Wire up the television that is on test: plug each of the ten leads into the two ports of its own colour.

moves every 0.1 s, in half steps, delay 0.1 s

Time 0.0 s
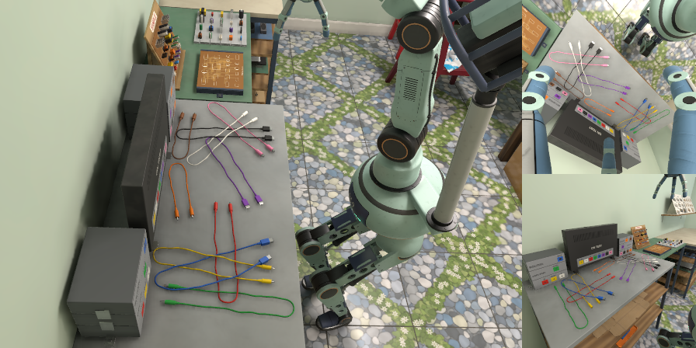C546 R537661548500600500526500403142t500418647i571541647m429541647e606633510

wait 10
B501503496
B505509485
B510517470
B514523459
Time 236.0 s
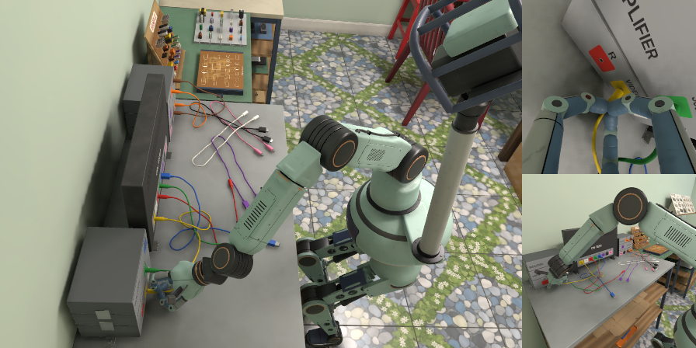C546 R454771404427568503471464589001t500491633i505503630m493507634e550676448

R482498500500500514500t500515489i486492488m519487482
R478500499499500510500m519487481
R476500501
R472500500
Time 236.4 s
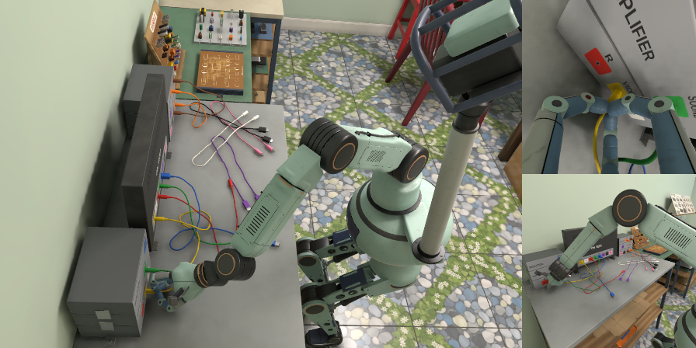C546 R453771404423564503473463589001t500491633i505503630m492507634e550677447

R472500500t500515489
R472500500
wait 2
R486500500t500512492i491494493m516488487
R496500501t500510494i494496495m514490490
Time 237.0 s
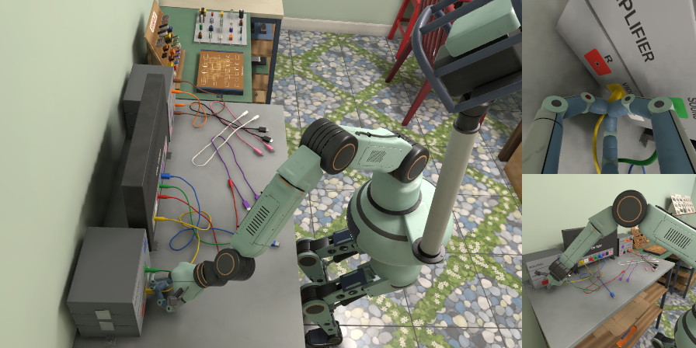C546 R453771404423563503473463589001t500491633i505503630m492507634e550677448

R500500502t500508495i495497497m511491492
R504500501t500507496i496498498m510492493
R504500501t500503497i500500499m506495495
R504500501t500496498i506503501m497499497
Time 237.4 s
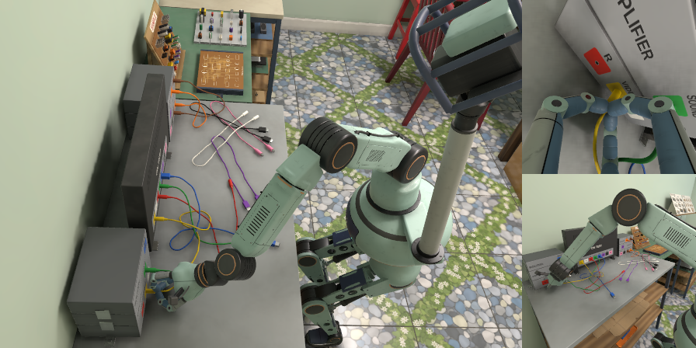C546 R453771404422563503473463589001t500491634i505503631m492507635e550676448

R506500501t500491499i510506502m492502498
R508498499t500490500i510506502m490503498
R506498499m491504500
R506496501t500497500m496502500
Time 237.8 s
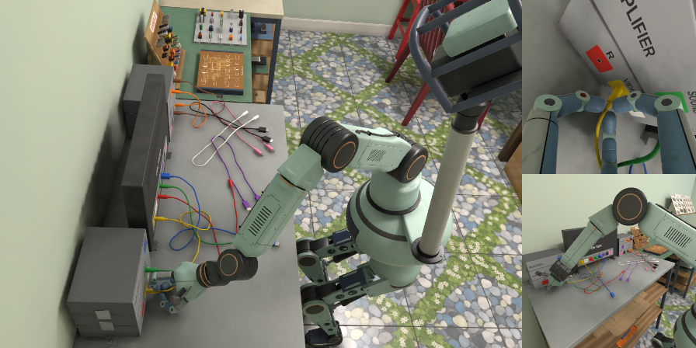C546 R455771404422563503473463589018t500482633i514508632m486508632e551676448

R510490501
R516484500
R536484503502500496500
R558482507501500494500
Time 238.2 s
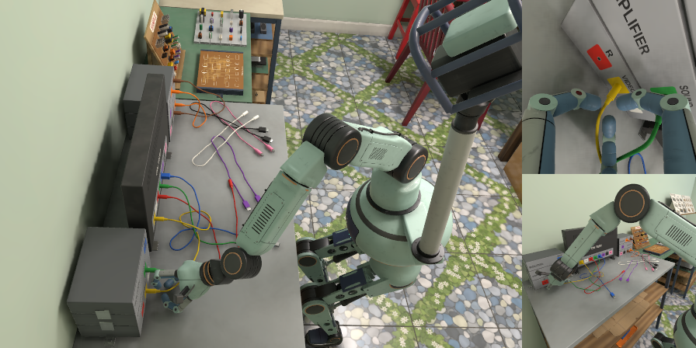C546 R458769404423563503473462589023t500481632i516509633m483510632e553672449

R572476521499504492500
R578472536500508488500
R578468552498514488500
R570468565495520489500
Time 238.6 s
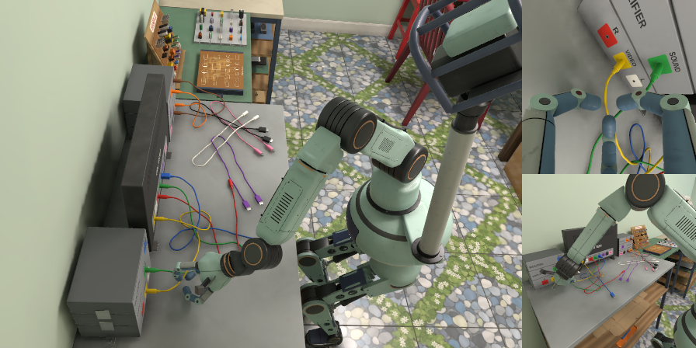C546 R476762412428569507475465591023t500481632i516509633m483510632e562659455

R561470574495524489500
R552470583495528491500
R543474592495532491500
R536478595493534491500
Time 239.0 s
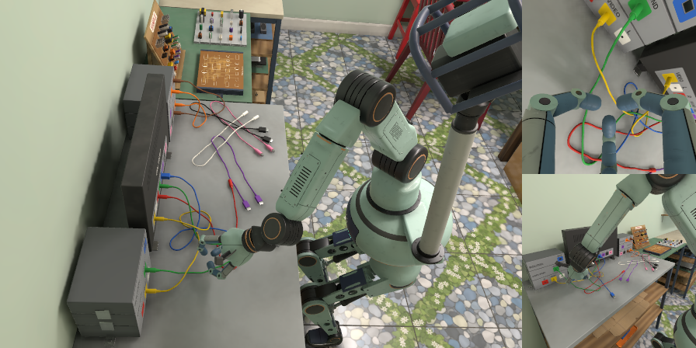C546 R487757427434573515489470595023t500481632i516509633m483510632e570649465

R530482595493536493500
R525488590495538495500
R521492587497538494500
R519496587497538494500
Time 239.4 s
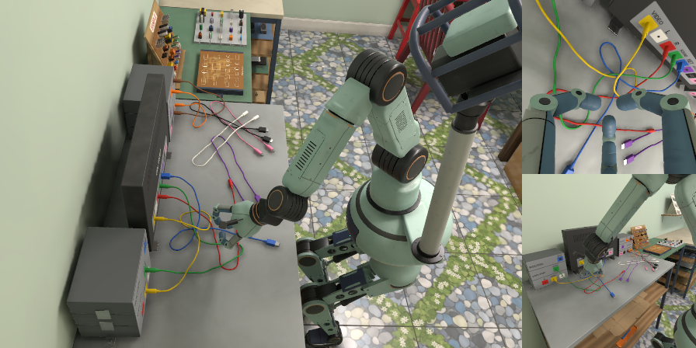C546 R493754448443577528513475596023t500481632i516509633m483510632e574644473

R516500583497536496500
R514504578497536496500
R514508576497536496500
R513512574497536494500
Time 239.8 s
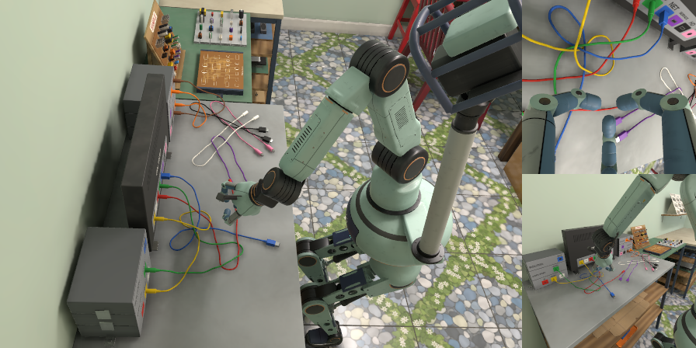C546 R497754466455581539538478590023t500481632i516509633m483510632e575642478

R511516572499536494500
R511520570499536494500
R510524566499536494500
R509532560499536494500
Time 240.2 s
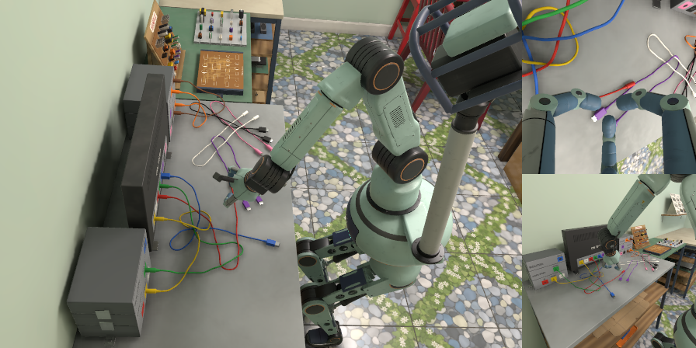C546 R500758483471583547559477577023t500481632i516509633m483510632e571644480

R505542553499534492500
R503546541499528492500
R501530522501516494500
R499508508500506498500
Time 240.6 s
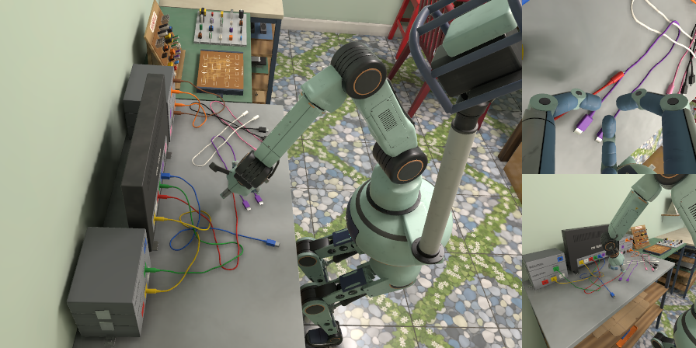C546 R501767493487585551574474562023t500481632i516509633m483510632e563649480

hold
hold
R490512513
R483522526500498500500
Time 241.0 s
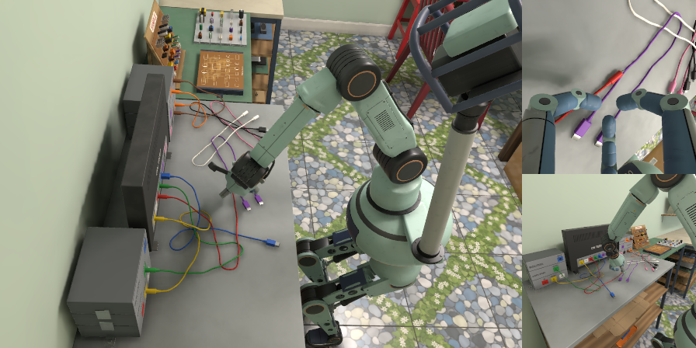C546 R501768494488585551575474561023t500481632i516509633m483510632e562650481

R478526531
R480526530
R487528521
R493526511
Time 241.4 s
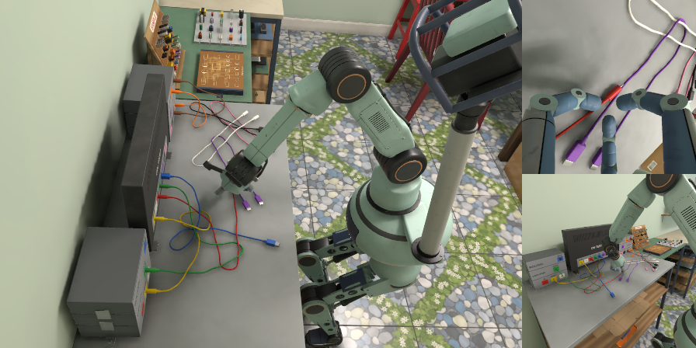C546 R496774501488585551575473561023t500481632i516509633m483510632e556654482

R498520504
R500514500
hold
hold
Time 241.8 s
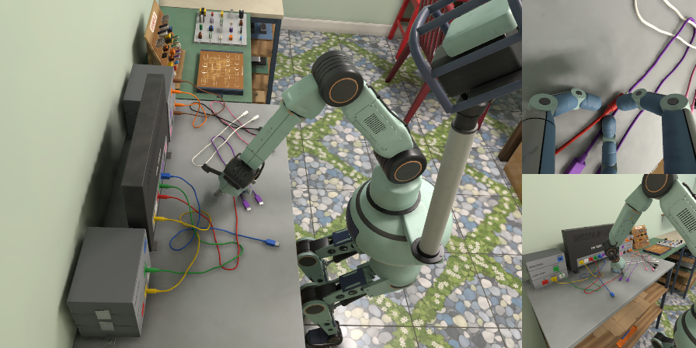C546 R496777501488585551575474561022t500481632i516509633m484510632e555656482

Rm500499501
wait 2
R500504500m500499501
R500506500t500505500i496498500m503497501
R500506500
Ri496498500m504497500
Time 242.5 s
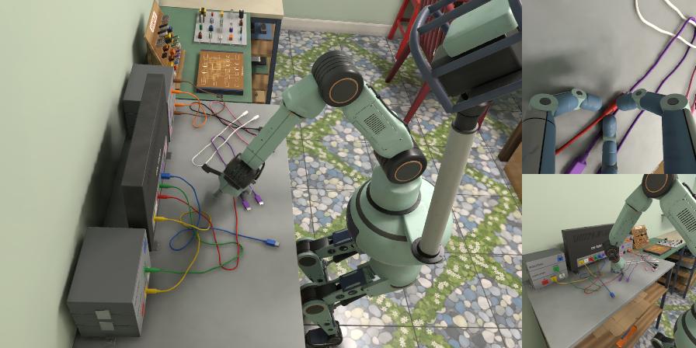C546 R496777501488585551575474561018t500483632i515509633m486509632e555656482

Rt500504501i496497500m504497500
Rt500504501i496497500m503497500
Ri498499500m503497501
Rt500505500i500501500m499500500
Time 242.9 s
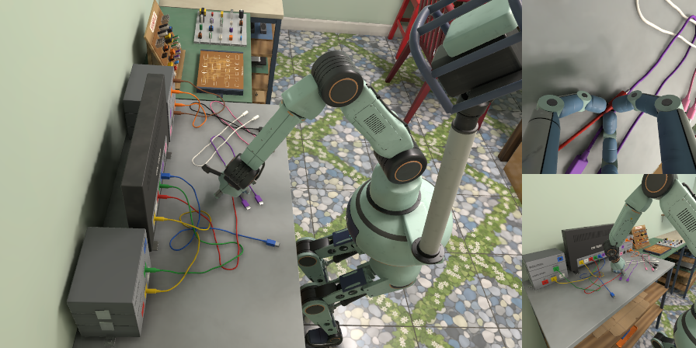C546 R496777501488585551575474561009t500489633i511506632m490507633e555656482

Rt500505500
Rt500505500m498500500
Rt500501499i499499500m501498500
Rt500502497i496497498m505496498
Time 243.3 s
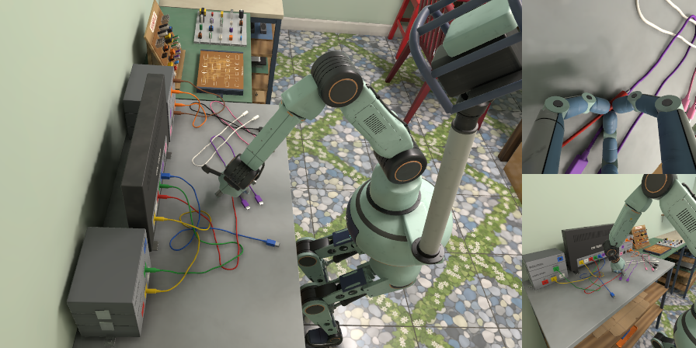C546 R496778501488585551575474561006t500493633i511508632m490508632e554656482

Rt500503497i495496498m505495497
hold
Rm505496497
hold
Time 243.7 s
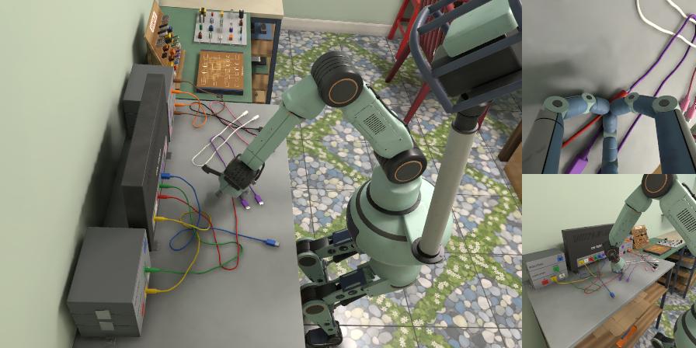C546 R496778501488585551575474561003t500492633i507505630m491507632e554656482

R498496502
R498488502
R500480500
R502474498t500503498m503496498
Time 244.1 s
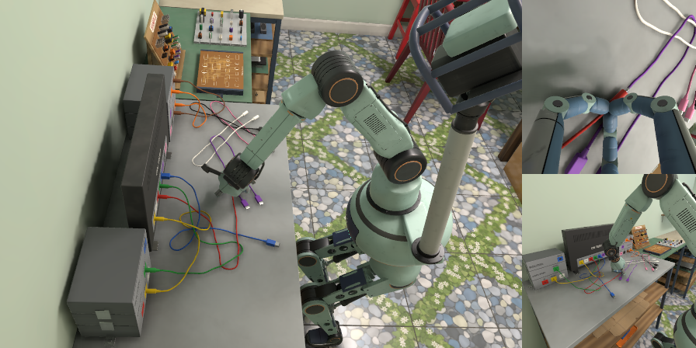C546 R496776501488585551575474561002t500492633i507504630m491507633e556655482

R500468500
R500462500
R500460500m504496497
R500462500
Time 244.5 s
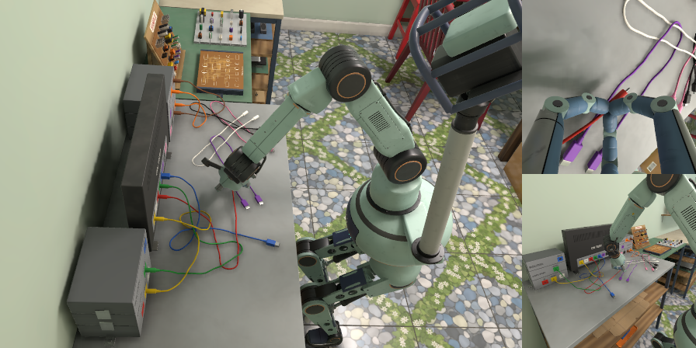C546 R496767501488585551574474561002t500492633i507504630m491507633e560651483

R500476500
R500492500
hold
hold
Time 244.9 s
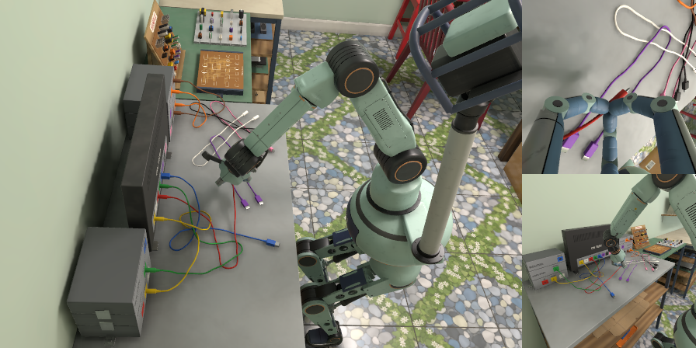C546 R496764501488585551574474561002t500492633i507504630m491507633e562649484

R506484470502484500500t500504497m505496496
R512468439502470502500t500506496i496498498m507494495
R516470421500464502500t500507495i496497497m508494494
R517482417500462500500i495497497m509493493
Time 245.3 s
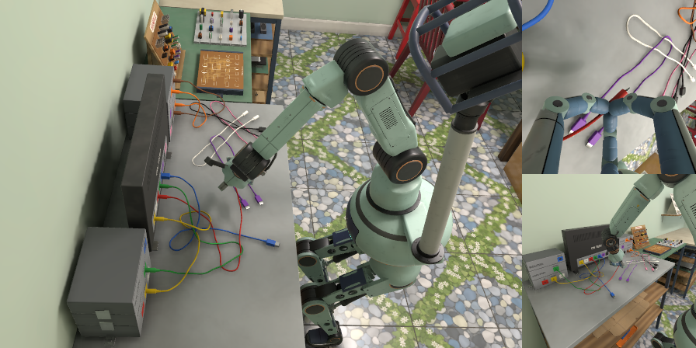C546 R498759490477584549562474574002t500492633i506504630m492507633e569645482

R515490415500462500500t500507495
R513492413500464500500t500508494i494496496m509492492
R511494411500464500500t500509494i493496495m510492491
R511496411500464500500m511492491
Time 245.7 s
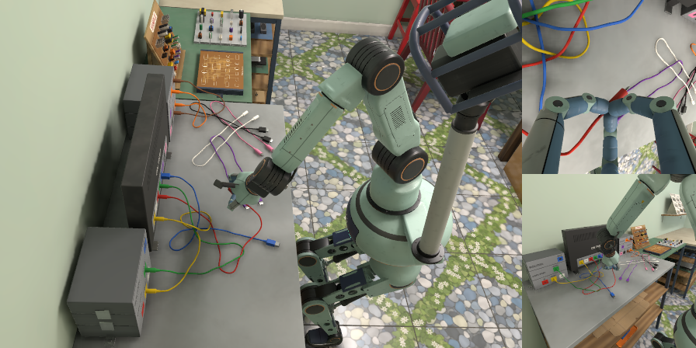C546 R501757470464584541539473588001t500492633i506504630m492507633e574643478

R509498412500464500500
R505500410500462502500m511491491
R502502407500462502500i493495495
R498504405502464502500t500509493
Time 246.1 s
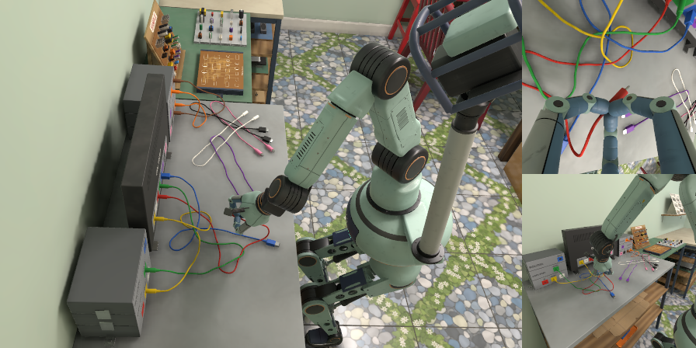C546 R502757450453583530513473595001t500493633i506504630m492507633e575643473

R492508402501464504500
R489510400501462504500t500509494i494496495m510492491
R483512399501464504500t500510493i493495494m511491490
R474514400499468506500
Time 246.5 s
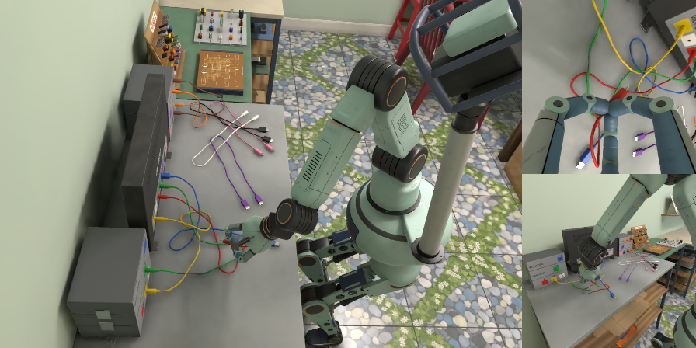C546 R500759427444581518487470595001t500493633i506504630m492507633e573647464

R468518401499470508500
R464520405501472508500
R458522406501476508500
R451528411499478510500
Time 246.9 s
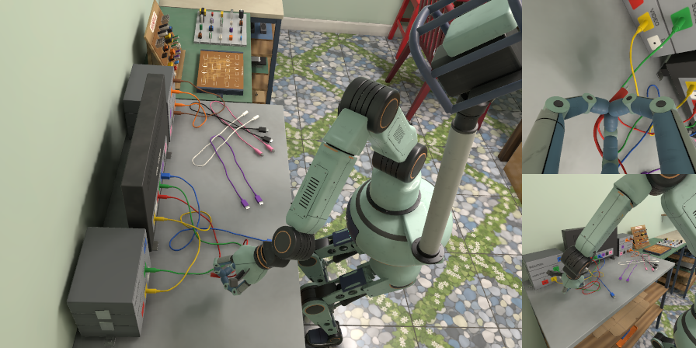C546 R492763405437577506470468590001t500493633i506504630m492507633e567656453

R441536422499480510500
R433540437501484510500
R424530464
R417518489
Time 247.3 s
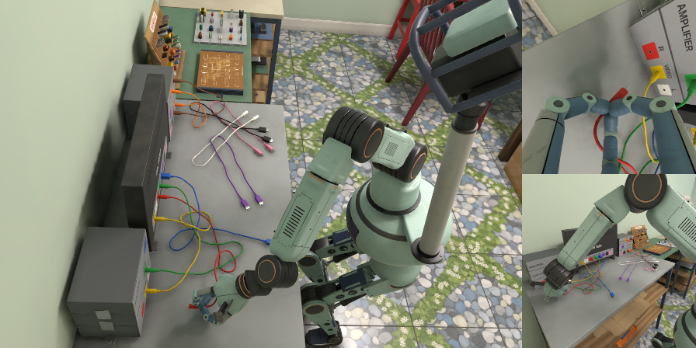C546 R478770391432574500462466586001t500493633i506504630m492507633e560668444

R419510504
R429508503
R443504503
R459500503t500508494i494496496m509492492
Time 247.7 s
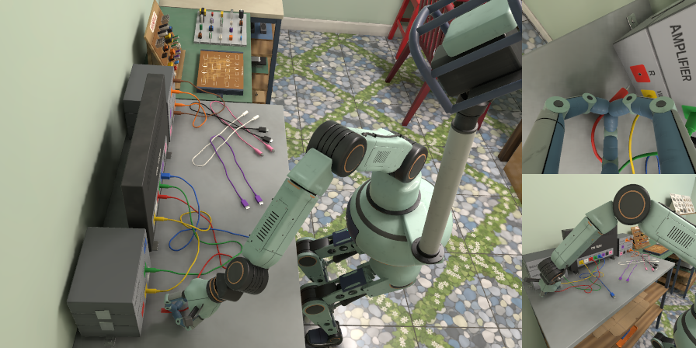C546 R461772391432573499462466586001t500493633i506504630m492507633e553676443

R478498501t500507495i496497497m508493493
hold
hold
hold
R492498497499506494500
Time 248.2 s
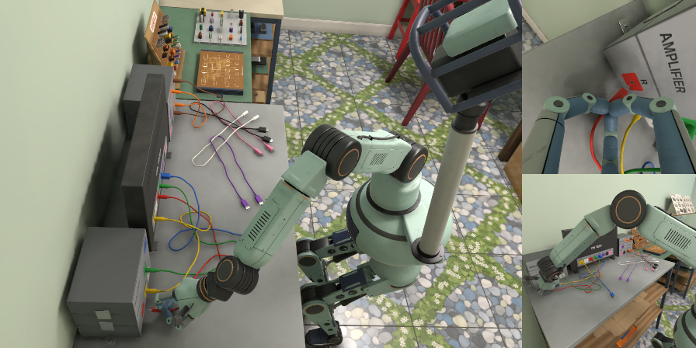C546 R460772391432573499462466586001t500493633i506504630m492507633e552678444

R486498496497512490500
R488504498499508492500
R492506503
R493506507
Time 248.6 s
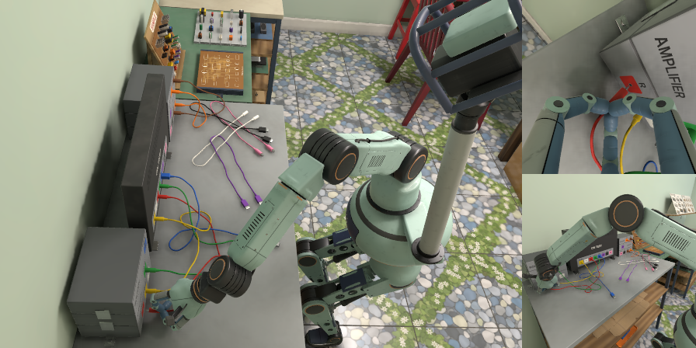C546 R457772391436577502465468588001t500493633i506504630m492507633e550681443

R493506505
R494502501499500504500
R494496499501500506500
R492492497501500510500
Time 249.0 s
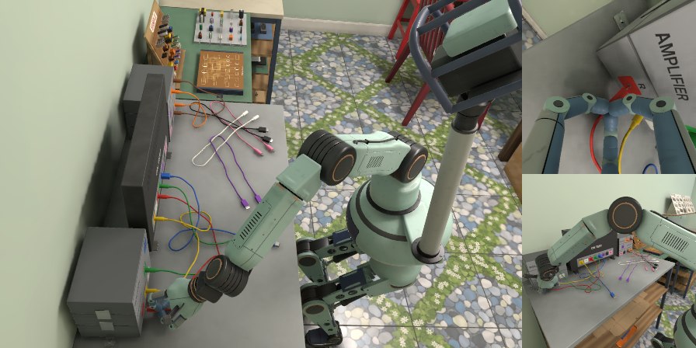C546 R456773392435576502466468588001t500493633i506504630m492507633e550682443

R490490497500500512500t500508494i495496496m509492492
R492492497t500509494i494495495m510491491
Rt500510493i493495494m511491490
hold
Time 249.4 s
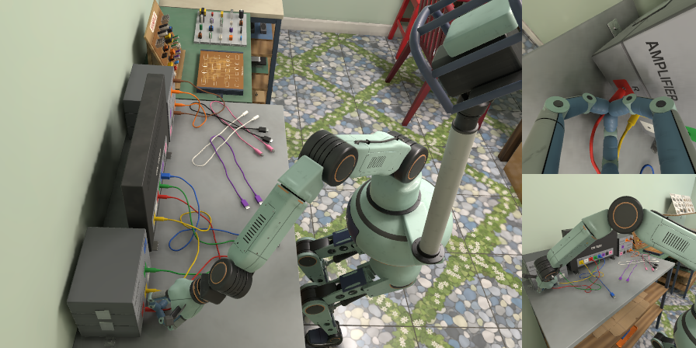C546 R455771391430572502467466588001t500493633i506504630m492507633e551681442

hold
hold
hold
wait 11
R490500503501500510500t500511492i491494493m513490489
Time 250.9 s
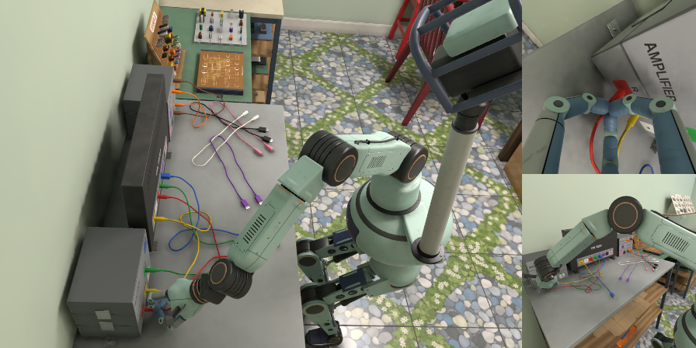C546 R455771391430572502468466588001t500493633i506504630m492507633e550681442

R486502502500500518500t500514489i488492489m517488484
R480502501500500516500i487491488
R476502501500500512500
R476498501t500515489
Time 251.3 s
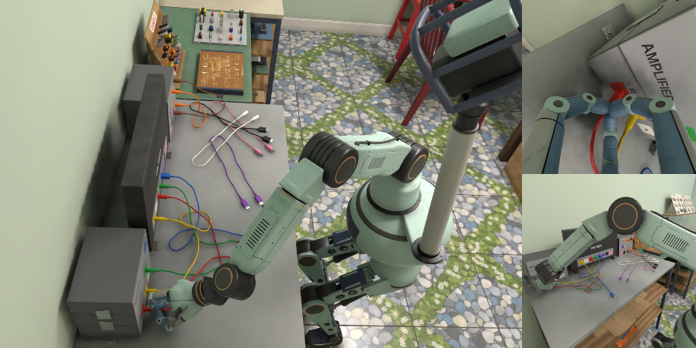C546 R454771391424565502471463588001t500493633i505504630m492507633e550683441

R472498500
hold
hold
R488500502t500513491i491492492m517488486
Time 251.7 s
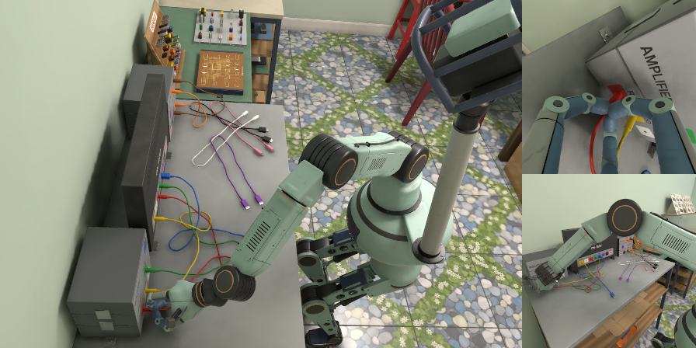C546 R453771391423564502471462588001t500493633i504505629m490507633e550683441

R500500502t500511493i494494495m514490489
R504500502t500509495i496496497m511492492
R504500502t500508495i497496498m510493493
R506500503t500503496i500499499m506495495
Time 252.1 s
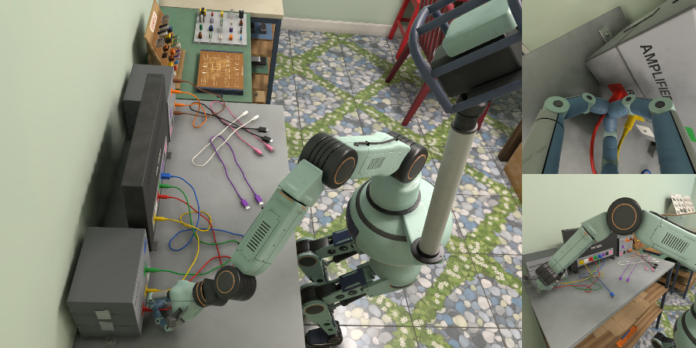C546 R453771391423563502472462588001t500492634i505504630m491507634e551682441

R506500501t500495498i507502501m498499498
R506500499t500489499i511505502m492502499
R508498499t500489500m491503499
R508498501m492503500
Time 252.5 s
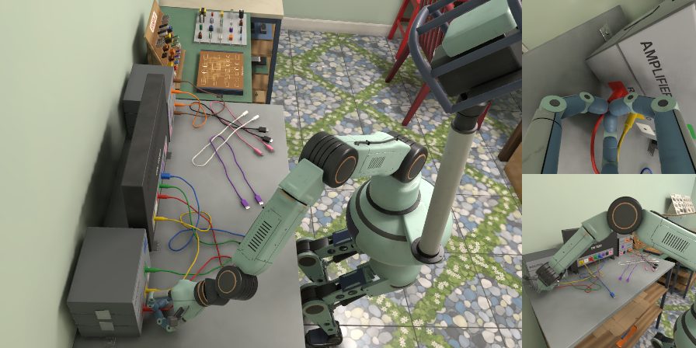C546 R455771391423563502472462588016t500484633i513508632m487508632e551681441

R506496501t500497500m496502500
R510490499
R516484500m500500501
R535482507502500496500m501500500
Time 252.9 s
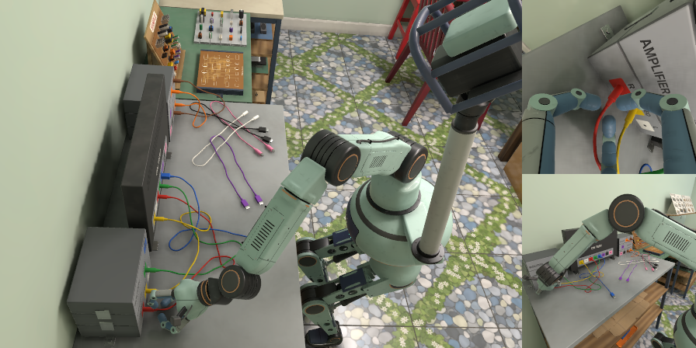C546 R457770391423563502472462588023t500481633i516509633m483510632e553679442

R555484515503502492500
R569482529501506490500
R577480546502508488500
R575478560504510486500
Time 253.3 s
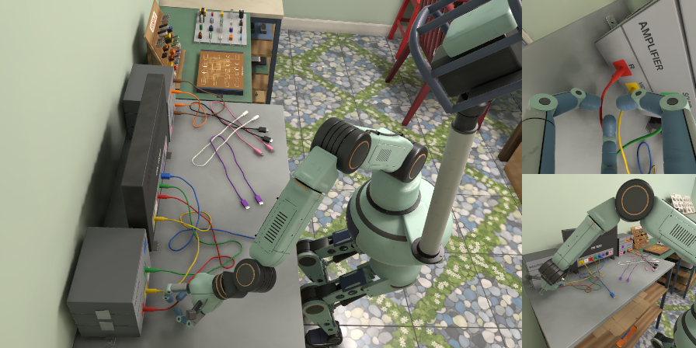C546 R470766396426567505472462588022t500480633i516509633m484510632e559667446

R570478571504514486500
R562480581503516488500
R556482584503518488500
R549482589503520490500
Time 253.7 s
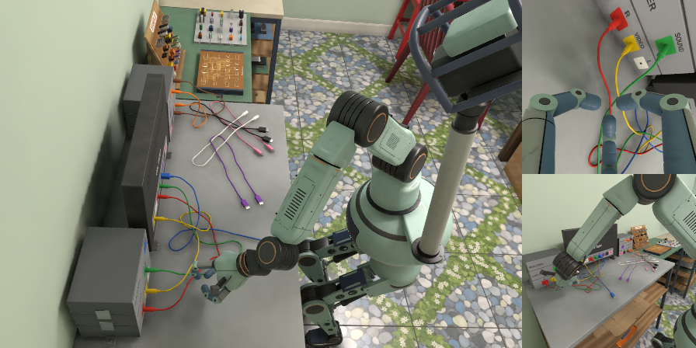C546 R485761413433573513477463590022t500480633i516509633m484510632e566655455

R545482590503522490500
R541484592501524490500
R538486594501526492500
R536486597503528492500
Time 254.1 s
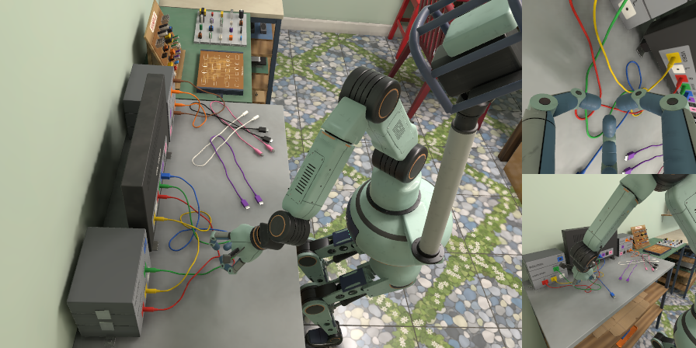C546 R494758433441577524489463592022t500480633i516509633m484510632e571648465

R532488597503528494500
R528490596501530494500
R528490600501532494500
R524490598502534496500
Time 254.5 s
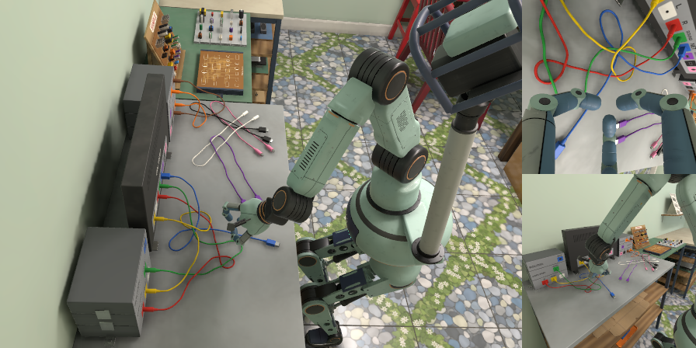C546 R501756455451579536508463593022t500480633i516509633m484510632e576643474

R522492598502534496500
R520494597502536496500
R516494595501536496500
R515496591500536498500
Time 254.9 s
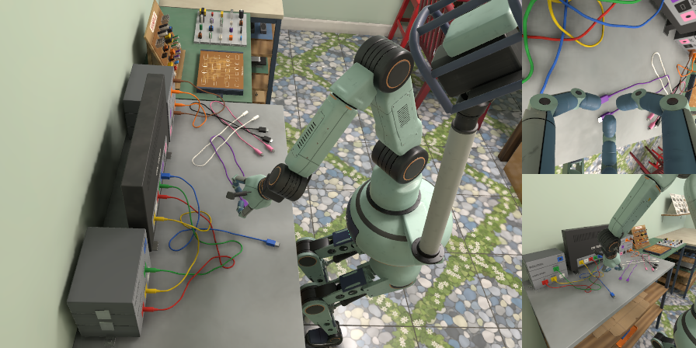C546 R507754479466581548533462587022t500480633i516509633m484510632e578641481

R513496588502538498500
R511498584502536498500
R509498584502536500500
R508498584502536500500
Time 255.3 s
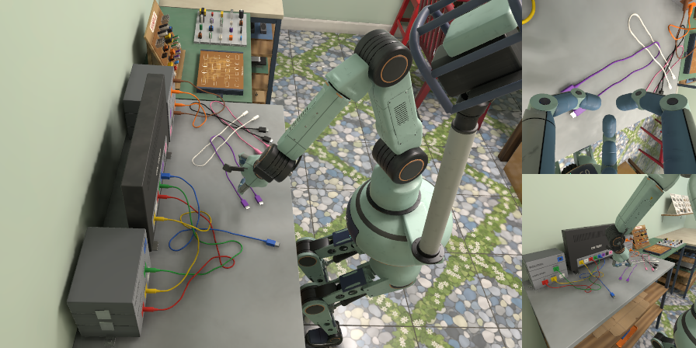C546 R509754496479581555552461576022t500480633i516509633m484510632e577640485

R508500582502536500500
R506502579502536500500
R504502579502536502500
R504504579502536502500
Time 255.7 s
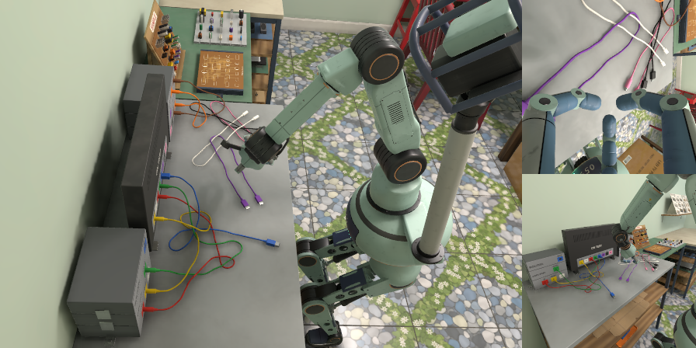C546 R511754517497580559574462556022t500480633i516509633m484510632e573642489

R502504577502534502500
R502504579502534502500
R500506579501534504500
R500508579501536504500
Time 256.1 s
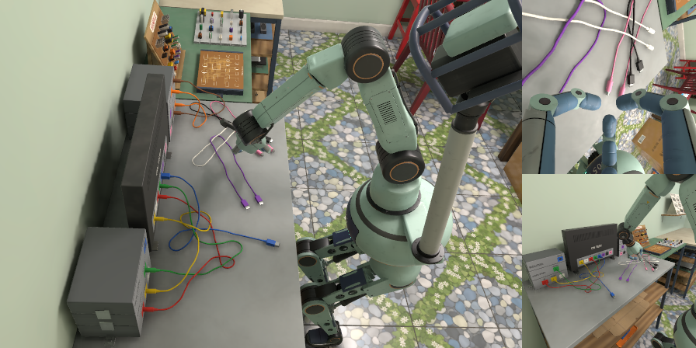C546 R512755535511580559587463534022t500480633i516509633m484510632e567645494

R498508578499536504500
R498510580499534506500
R498512582501534506500
R498514582501534506500
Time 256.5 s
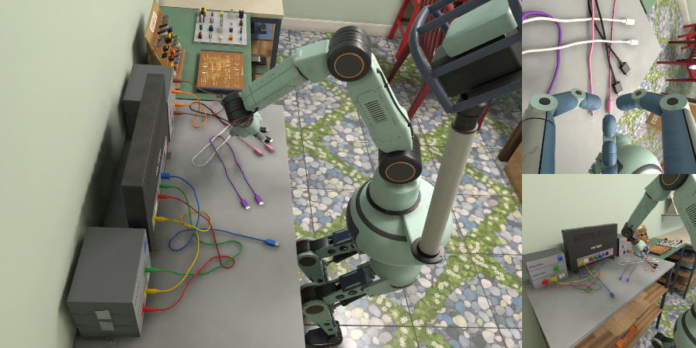C546 R511757552524581553594467509022t500480633i516509633m484510632e560651502

R495518584501534506500
R496522582501534508500
R496526580499534508500
R497536570497532506500
